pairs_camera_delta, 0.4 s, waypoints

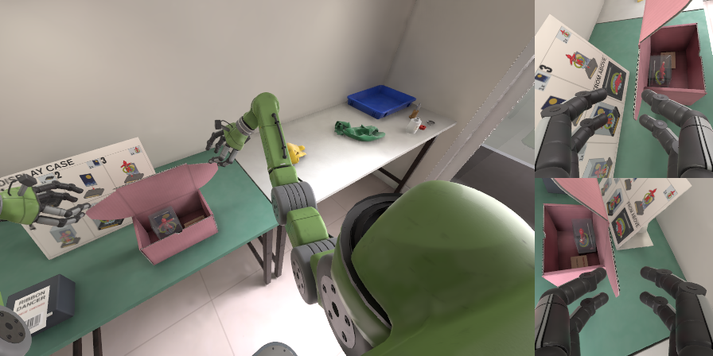R -188 -81 759, -72 52 46, -31 -83 47, 41, tips 18 -29 147, 18 29 147, -18 29 146, -18 -29 146. L -540 71 607, 39 6 92, 65 69 -32, 42, tips 19 29 146, 18 -29 146, -18 -29 147, -18 29 146. Base. Head -37 45. Camera 725, 0 -71 -71

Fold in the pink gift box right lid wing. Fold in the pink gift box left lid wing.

R: position x=-13 y=+13 z=+8 grip=-11 thumb thumb_x=+0 thumb_y=+5 thumb_z=+0 index index_x=+0 index_y=-5 index_z=+0 middle middle_x=+0 middle_y=-4 middle_z=+0 ring ring_x=+0 ring_y=+5 ring_z=+0 | L: position x=+11 y=+7 z=+13 rotation rx=-1.4 ry=-1.7 rz=-2.6 grip=-9 thumb thumb_x=+0 thumb_y=-4 thumb_z=+0 index index_x=+0 index_y=+5 index_z=+0 middle middle_x=+0 middle_y=+5 middle_z=+0 ring ring_x=+0 ring_y=-5 ring_z=+0 | base forward=+0 left=+1 turn_left=-0.1 | head pan=+0.2 tilt=+0.0
